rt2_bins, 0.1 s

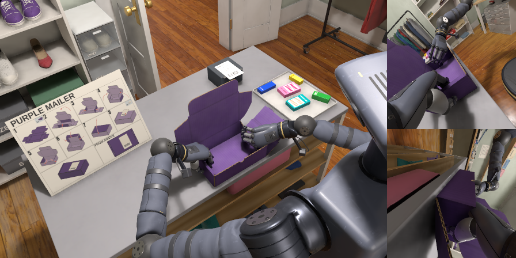R 547 -78 37, 87 14 -48, -15 99 1, 0, tips 15 40 123, 21 52 126, 3 51 124, -12 49 122, -27 49 109. L 508 136 35, 0 -11 -99, -3 99 -11, 4, tips 17 -41 122, 22 -59 124, 5 -59 124, -13 -60 121, -27 -60 109. Base. Camera -120 448 988, 62 -29 -73, -50 -86 -8

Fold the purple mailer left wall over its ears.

0 128 128 128 128 128 128 255 128 128 128 128 128 128 128 128 128 128 128 128 128 128 128 128 128 126 140 129 128 254 128 128 128 128 128 128 128 128 128 128 128 128 128 128 128 128 128 128
